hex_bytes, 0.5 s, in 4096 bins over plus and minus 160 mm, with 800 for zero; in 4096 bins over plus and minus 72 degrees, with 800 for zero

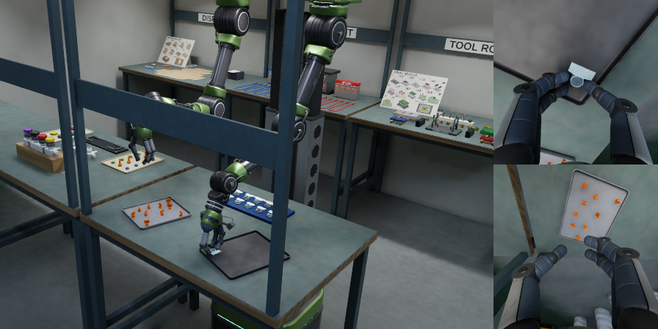R -375 678 1719, 0 100 0, 85 0 -52, 26, tips 0 -22 145, 12 21 147, -12 21 147. L -84 885 1427, 1 100 5, -52 5 -85, 20, tips 0 19 145, 12 -19 147, -12 -18 146. Base. Camera 1727, 2 37 93, 100 -4 0

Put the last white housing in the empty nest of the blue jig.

800800800800800800CAB800800800800800800800800800800800800800800800E368007C97FF80083980480081C800800800800
